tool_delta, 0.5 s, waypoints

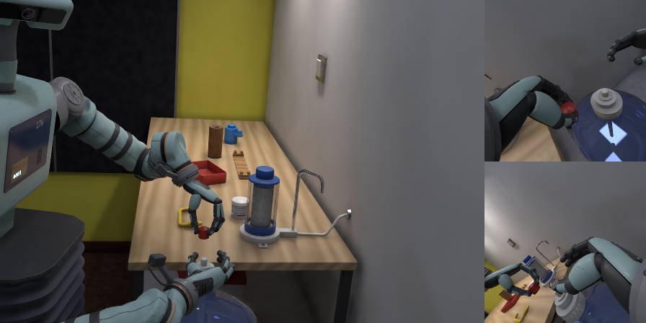R -32 500 926, -12 -2 99, 99 0 12, 36, tips 13 15 104, 18 63 106, 3 64 105. L -49 511 1069, -1 94 -35, -100 1 6, 17, tips 12 -24 105, 18 -52 105, 4 -54 105. Base. Camera 640, 2 31 95, 100 -7 0

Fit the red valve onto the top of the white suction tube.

R500500499500500500499t500500500i500500500m500500500 L573486524493501519485t502485496i499511496m499504499 B500500500
